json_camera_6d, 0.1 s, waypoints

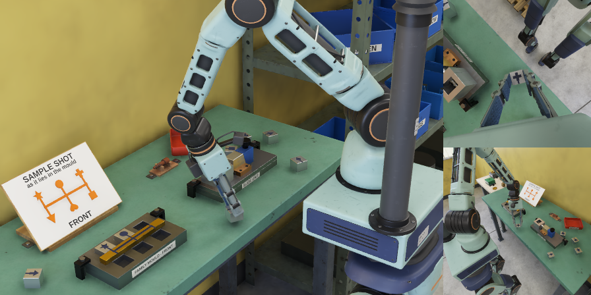R 25 133 1708, 37 74 57, 39 43 -81, 33. Base. Camera 987, -3 -88 -47
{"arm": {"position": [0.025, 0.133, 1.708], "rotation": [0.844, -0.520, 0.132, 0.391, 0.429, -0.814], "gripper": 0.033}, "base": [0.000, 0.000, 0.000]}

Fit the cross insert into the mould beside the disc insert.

{"arm": {"position": [0.015, 0.106, 1.689], "rotation": [0.752, -0.596, 0.281, 0.571, 0.377, -0.729], "gripper": 0.022}, "base": [0.000, 0.000, 0.000]}
